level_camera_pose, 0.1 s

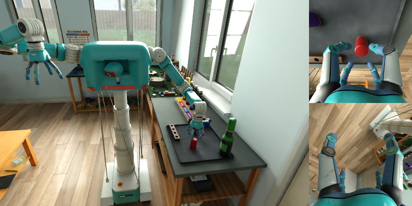R -511 245 759, 0 100 0, 99 0 15, 126, tips 0 -73 123, 72 0 123, 0 72 123, -72 0 123. L 280 676 904, 0 100 2, 80 1 -59, 58, tips 0 35 123, 36 0 123, 0 -36 123, -36 0 123. Base. Camera 793, 1 44 90, 100 -2 0
R372561440500600500599500515126t500500500i500500500m500500500r500500500 L570669476500600502580501441058t500500500i500500500m500500500r500500500 B500500500

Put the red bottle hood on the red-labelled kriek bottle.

L570669475500600502580501441058
